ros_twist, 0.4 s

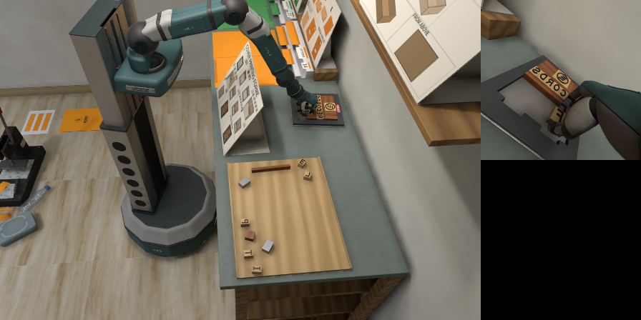R 684 160 29, -1 6 -100, 99 14 0, 14, tips 16 28 125, 15 68 125, 7 45 63. Base. Camera 605 -1095 1172, -11 63 -77, 98 18 0

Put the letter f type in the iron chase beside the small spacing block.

twist: {linear: {x: 0.000, y: 0.000, z: 0.000}, angular: {x: 0.00, y: 0.00, z: 0.00}}
gripper: {position: 0.019}
thumb: {thumb_x: 0.004, thumb_y: -0.031, thumb_z: 0.005}
index: {index_x: -0.002, index_y: 0.030, index_z: 0.005}
middle: {middle_x: 0.000, middle_y: -0.003, middle_z: 0.003}
cmd_vel: {linear: {x: 0.000, y: 0.000}, angular: {z: 0.000}}
